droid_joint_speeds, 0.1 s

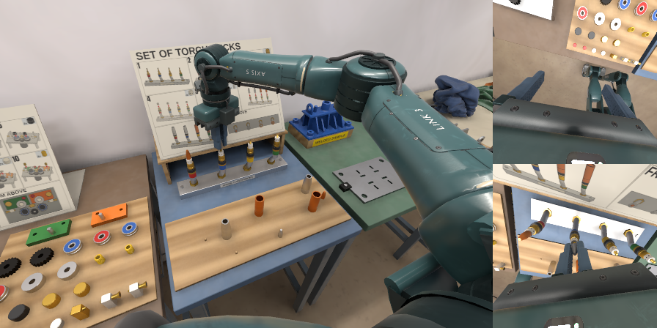R joints 95 26 -95 66 -85 89 -166, 581 -168 968, 1 0 -100, 43 -90 0, 11. L joints 5 107 12 124 113 -94 36, 314 364 1067, 0 0 -100, 0 -100 0, 110. Torso joints 378. Base. Head -24 41. Camera 106 -34 1315, 69 -31 -65, -41 -91 0

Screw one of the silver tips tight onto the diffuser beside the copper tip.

[-0.03, 0.00, -0.01, 0.00, -0.02, -0.03, 0.00, 1.00, -0.01, 0.01, 0.00, 0.00, 0.00, 0.01, 0.00, 0.00, 0.000, 0.000, 0.000, 0.00, 0.00, 0.00]
